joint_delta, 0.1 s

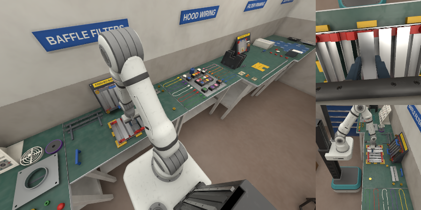R joints -5 29 135 0 16 6, 423 35 73, 0 0 -100, 0 100 0, 30. Torso joints 543. Base. Camera -12 108 769, 53 -36 -77, -56 -83 0

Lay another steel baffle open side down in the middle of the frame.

R494501498509500496495
